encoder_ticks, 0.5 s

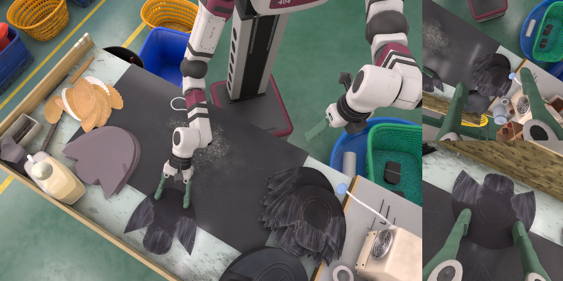R joints 11 26 70 -6 -39 -137, 520 -499 24, 67 -41 -62, -52 -85 0, 81. L joints 91 -5 32 -162 115 -149, 519 -60 308, 0 0 -100, 0 100 0, 100. Torso joints 736. Camera 737 -430 993, -36 10 -93, 25 97 0
2177,2343,2844,1975,1600,489,81,3083,1992,2409,205,3355,352,100,736

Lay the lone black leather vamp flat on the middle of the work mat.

2189,2341,2800,1987,1619,486,63,3084,1992,2408,205,3354,351,100,735
